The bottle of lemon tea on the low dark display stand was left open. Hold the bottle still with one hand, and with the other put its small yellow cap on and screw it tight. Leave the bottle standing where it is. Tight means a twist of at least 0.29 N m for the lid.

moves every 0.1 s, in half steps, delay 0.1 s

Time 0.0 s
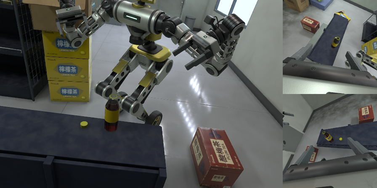C533 R436569474543553427410528467110e411604548 L546562416426565482477500597110e607582468

hold
L496504501
R502502500 L490508500
R501504498 L478518501
R503504497498498500500 L465528500
R505506497 L453538501
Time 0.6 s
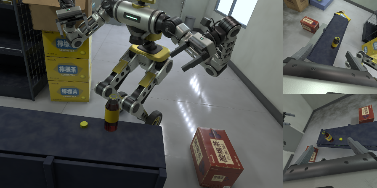C533 R436570474543553427410528466110e411604548 L543565416426565482477500597110e606583468

R505510495498498500500 L441548502
R507512494 L430558500
R507512494497500503500 L422564502
R509510494497498503500 L418566503502498500500
R509512494 L416568501503498497500
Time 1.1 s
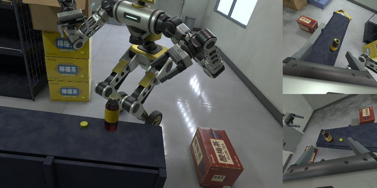C533 R438572472544551426410525465110e413606549 L525580416426565482476500597110e605586469

R506512492498498500500 L422562502507496494500
R507510494496498501500 L431552502510492491500
R507508494 L437546503512492491500e481462455
R505508495498498500500 L443540501514490489500e456506455
R505508495 L441534502516490488500e432540454
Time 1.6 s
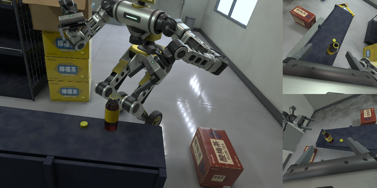C533 R440575470545550426411524463110e414608550 L505596417432572485471493596110e603578461

R505508497498498500500 L437532504518490488500e420546457
R507510496496498501500 L426534507521488485500
R507512494497498503472 L412532508523486482460
R506512492 L402528511520486479460
R508512492498498500500 L402526513517486475460
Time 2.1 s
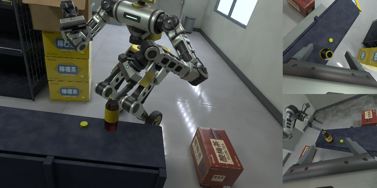C533 R441578469545549426411522460087e416610551 L484605419445583493459480589089e579589448

R509512494496498501500 L406528512512486473486
R509512494 L412530510510488471500
R509512494498498500500 L424538510507488470500
R507512494496498501500 L440548506505488468500
R507512494496498501500 L458558506505488468500
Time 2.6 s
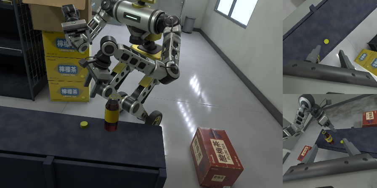C533 R444581467546548425411520458082e418612552 L461614421470596497443485581060e544588441

R509512494498498500500 L474566504505490470500
R508512492499498502500 L490578502504490472500
R508512492497498503500 L500584500503492477500
R507510494496498501500 L502582501502494483500
R507510494 L502574501502496489500
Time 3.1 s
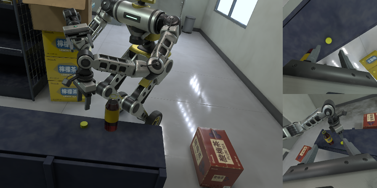C533 R446584465547546425412518456082e421614553 L456634422496600500434498575060e527588445

R505508495498498500500 L502562500e488522517
R503506497 L502548500
R503506497 L500534502500500500500
L500522498
hold
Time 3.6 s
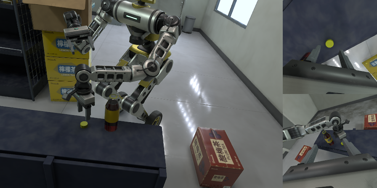C533 R447586464548545425412517455082e422615554 L457648422500600500433500574060e524592449

hold
hold
hold
Le505484488
Le508472480
Le507468478
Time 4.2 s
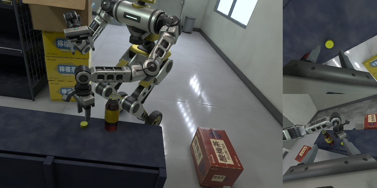C533 R447586464548545425412517455082e422615554 L457649422500600500433500574060e524591448

Le504470481
L500500500e502468483
Le501468485
hold
Le503488495
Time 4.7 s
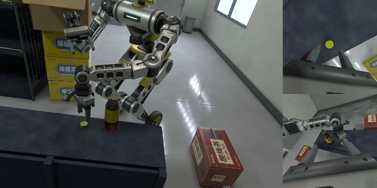C533 R447586464547545425412517455082e422615554 L456649422500600500433500574060e525583443

hold
hold
hold
L500512500
L502524500
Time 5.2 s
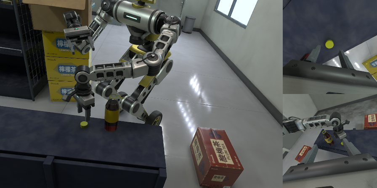C533 R447586464547545425412517455082e422615554 L457648422500600500433500574060e525581442

L502538500
L500548498
L500546498
L500538498
L500526500
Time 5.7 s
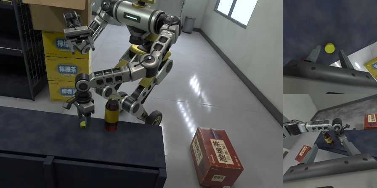C533 R447586464547545425412517455082e422615554 L457659422500600500433500574060e522585445

L500516502500500500466
L502508500
hold
L500500500
hold
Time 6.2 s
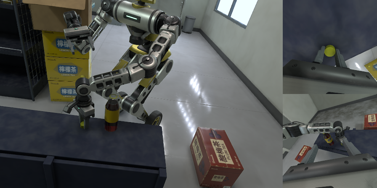C533 R447586464547545425412517455082e422615554 L457663422500600500433500574032e521587447

L500500500500500500493
R500502500 L500498500500500500504
R505508497498500500500 L500488500
R511516493e517510502 L500474500
R518528488497498503500e523514503 L502452500
R526542479495496503500 L504430501
R535558473495496503500 L508410500
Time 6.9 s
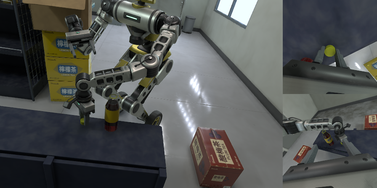C533 R450591462548544424413515454082e425617555 L457655422500600500433500574032e523584445

R542570468493494504500 L512400499500498500500
R545576465493494504500 L518398500500490500500
R547580464493494504500 L525400502500478500500
R547580464491494504500e546518505 L531400503502462500500
R547578464491496504500 L533402502502450500500
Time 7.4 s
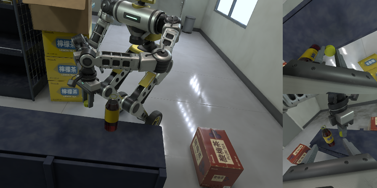C533 R462611453551541424415508448082e435622558 L462628422499600499425500566032e532574438

R547578464493496504500 L533412502501446498500
R547576462493494504500e506500492 L529426501501450498500
R546572460492496502500e498496484 L521448501500462500500
R542564459494496501500e494492475 L513468501500476500500
R536550463497498503500e499492469 L504486501502488500500
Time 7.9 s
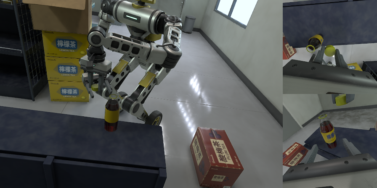C533 R475632442553537423417502444082e441624556 L470608423500600500404500529032e540566434

R528536469497498503500
R519520477
R510510483e500494484
R506504492e496496491
Re497498497
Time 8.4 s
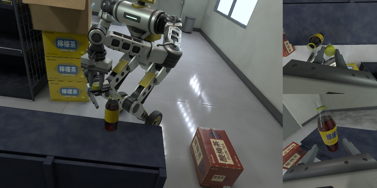C533 R481639435554536423418500443082e442622549 L470607423500600501403500526032e540565434

hold
hold
R505504488 L506500501500488500507
R513510476 L513500501500474500500
R528516461e507486459 L523500501500456500500
R536524451500500500497e509478444 L531500503500440498500
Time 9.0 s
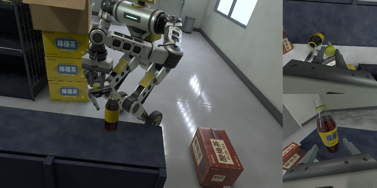C533 R482640433554536423418500443082e443621547 L471607423500600500401500516032e541566434

R535524449 L540502503500428498500
R531522456500500500497 L544500504500422500500e545500498
R521516468 L546500504500420500500e551492498
R512508481500502500497 L544500504500420500500e545492500
R504504493 L535502502502420500500
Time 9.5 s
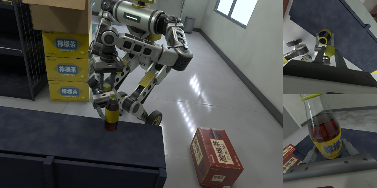C533 R491646421554536424418500442076e448616533 L482607424500600500412500452032e552566434

R501502498500500500497 L529508501502420500500
L517508502500428500500
R500498500500500500497 L508508500500440500500
L502508500500456500500
R500500502500500500497 L502506500500472500500
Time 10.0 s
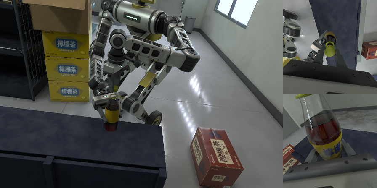C533 R492646420553535423418500443067e449616532 L488609424500600500462500407032e559567434

L500502500500486500500
R500502500500500500497
hold
R500502500500500500497
hold
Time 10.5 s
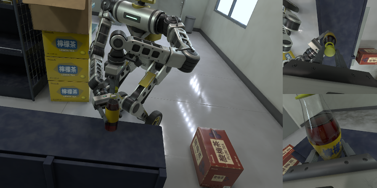C533 R492646420553535423418500443064e449616532 L489609424500600500475500403032e559568434

hold
L500504500500500500509
L500510502
L500514502
L500518502
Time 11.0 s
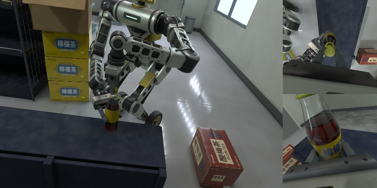C533 R492646420554535423418500443064e449616532 L488610424500600500475500403033e559568434

L502518500
L502516500
L500512500
L500508500
L500506500
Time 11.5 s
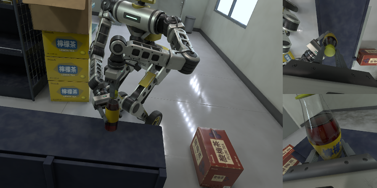C533 R492646420554535423418500443064e449616532 L489614424500600500475500403033e559570435

hold
hold
R498502500500500500496
hold
hold
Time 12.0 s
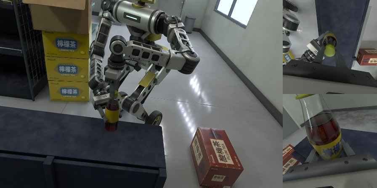C533 R492646420554535423418500443064e449616532 L489614424500600500475500403033e559570435

R498502500500500502505
hold
hold
L500504500500516500504
L500504500500536500500
R498500500500500500500 L500504500500558500500
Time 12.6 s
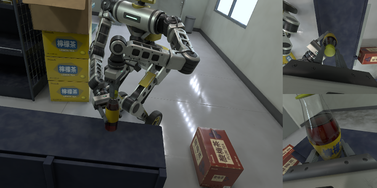C533 R492646420553536423418500443063e449616532 L489614424500600500467500405032e559570435

L500504500500578500500
L500504500500594500500
L500504500500602500500
L500504500500606500500
L500504500500608500500
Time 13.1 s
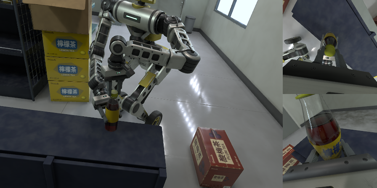C533 R492646420554536423418500443063e449616532 L489614424500600500410500457032e560569435

L500504500500608500500
L500504500500608500500
L500504500500608500500
L500504500500608500500
L500504500500606500500
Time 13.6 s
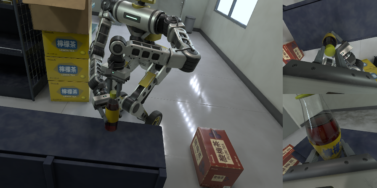C533 R492646420554535423418500443063e449616532 L489615424500600500415500553032e560567434

L500504500500606500500
L500504500500608500500
L500504500500608500500e500488498
L500504500500608500500
L500504500500608500500
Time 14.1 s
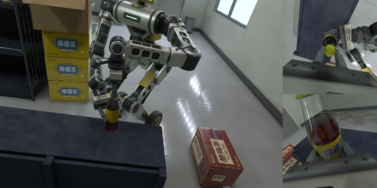C533 R492646420554536423418500443063e449616532 L489615424500600500498500600032e560566434

L500502500500608500500
L500502500500606500500
L500502500500606500500
L500502500500606500500
L500502500500606500500
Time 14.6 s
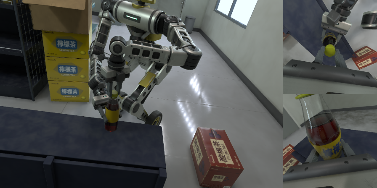C533 R492646420553536423418500443063e449616532 L489615424500600500583500555032e560564434

L500502500500604500500
L500502500500594500500
L500502500500580500500
L500502500500558500500
L500502500500540500500
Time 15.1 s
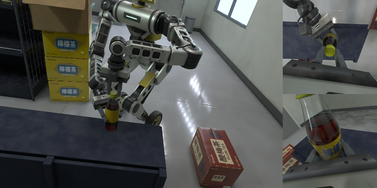C533 R492646420553536423418500443063e449616532 L489615424500600500597500474032e560564434

L500502502500534500500
L502502501501532498500
L502502501501522498500
hold
hold
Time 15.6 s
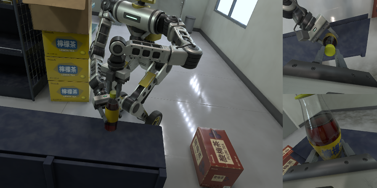C533 R491646420551536422417500445063e449616533 L488615424499600500590500455032e560563434

R500502502502494500531 L502502501500508498527
hold
L500502500500504500500
L500500500
R500496502 L500498500
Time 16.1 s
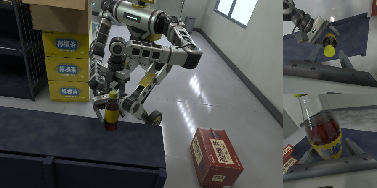C533 R491646420553536423418500443094e449616533 L489615424500600500588500453059e560563434

R497494507 L500492500
R492492516 L500484500
R482488529 L503472503
R473482541 L506462509
R465476551 L514456517
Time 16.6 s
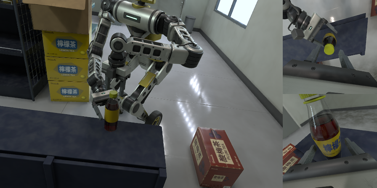C533 R488644425553536424418500443094e446617536 L489611425500600500588500453059e560562434

R462472556 L521454530
R463474554 L528462539
R468480547 L530472538
R479486532 L523482529
R488490519 L515490521
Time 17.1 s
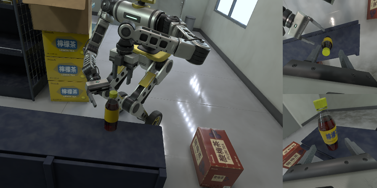C533 R479637439553536424418500443094e436621550 L495601433500600499588500453059e566558434

R494494510 L509496510
hold
hold
hold
hold
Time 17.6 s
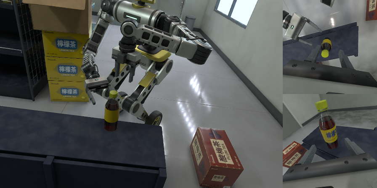C533 R478636440553536424418500443094e435621553 L497600435500600500588500453059e568558435

hold
hold
hold
hold
hold
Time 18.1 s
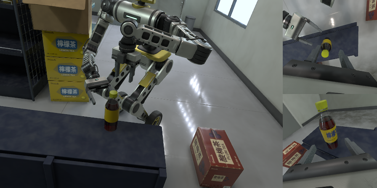C533 R478636440553536424418500443094e435621553 L497600435500600500588500453059e568558435

done
